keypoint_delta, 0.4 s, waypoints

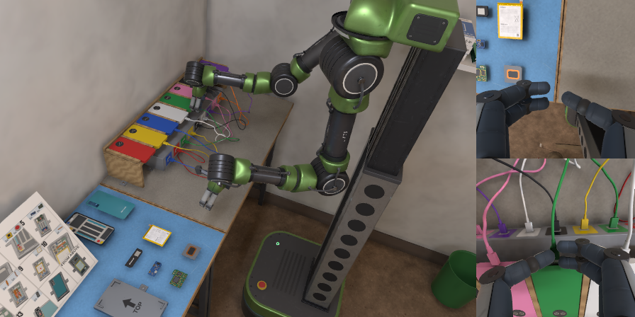R -91 932 1310, -5 100 6, -35 4 -94, 3, tips 0 -10 129, 12 10 131, -12 10 131. L -12 936 784, -24 97 -1, 38 10 92, 14, tips 0 16 129, 12 -15 131, -12 -15 131. Base. Camera 1063, 6 68 73, 100 -9 0

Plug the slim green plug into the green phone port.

R496499504496499494501499502t500520484i500483489m500483489 L500500500498500496501501504t500500500i500500500m500500500 B500500500
